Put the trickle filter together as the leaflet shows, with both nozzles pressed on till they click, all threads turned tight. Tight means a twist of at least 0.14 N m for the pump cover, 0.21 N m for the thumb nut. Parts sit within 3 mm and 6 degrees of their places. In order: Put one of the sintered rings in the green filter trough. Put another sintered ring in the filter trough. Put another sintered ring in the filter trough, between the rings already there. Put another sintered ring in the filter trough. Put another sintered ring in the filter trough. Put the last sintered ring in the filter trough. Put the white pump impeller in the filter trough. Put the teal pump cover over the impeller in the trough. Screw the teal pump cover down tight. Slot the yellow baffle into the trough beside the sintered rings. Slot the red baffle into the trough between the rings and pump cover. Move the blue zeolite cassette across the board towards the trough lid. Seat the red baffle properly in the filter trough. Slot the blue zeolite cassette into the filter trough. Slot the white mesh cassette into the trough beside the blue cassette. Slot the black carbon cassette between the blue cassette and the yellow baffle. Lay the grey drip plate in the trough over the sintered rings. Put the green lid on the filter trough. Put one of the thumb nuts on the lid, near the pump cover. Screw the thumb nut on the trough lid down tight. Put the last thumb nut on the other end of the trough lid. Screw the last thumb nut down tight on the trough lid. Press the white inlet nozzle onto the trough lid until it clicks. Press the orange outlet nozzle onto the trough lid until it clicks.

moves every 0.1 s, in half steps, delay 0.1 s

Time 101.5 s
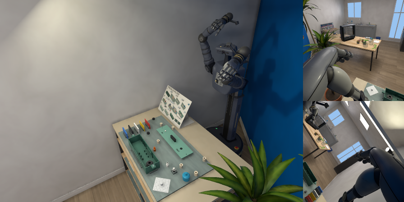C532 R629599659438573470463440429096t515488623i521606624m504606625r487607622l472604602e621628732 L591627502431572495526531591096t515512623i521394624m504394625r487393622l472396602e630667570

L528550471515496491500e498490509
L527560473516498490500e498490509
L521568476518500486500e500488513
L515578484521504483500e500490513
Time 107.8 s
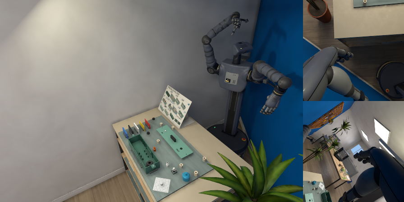C532 R665598647460573445501440420096t515488623i521606624m504606625r487607622l472604602e624628710 L687703522513577562553442561096t515512623i521394624m504394625r487393622l472396602e697655585

B559502534
L499502497 B564502535
B566502536
B567502536
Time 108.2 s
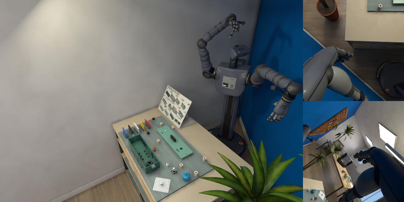C532 R653599623465573441509440421096t515488623i521606624m504606625r487607622l472604602e607628683 L687703501507577563547441566096t515512623i521394624m504394625r487393622l472396602e692655566

B565502536
B561502533
B556502530
B548501526
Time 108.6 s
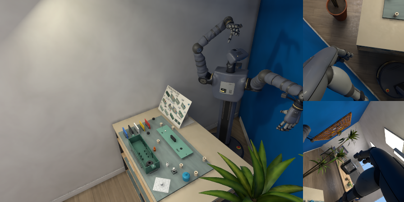C532 R642599596472573438517440422096t515488623i521606624m504606625r487607622l472604602e591628652 L690704479500577564540441570096t515512623i521394624m504394625r487393622l472396602e687655544

B538501520
B528501515
R504498512 L502494508 B516500509
B506500501
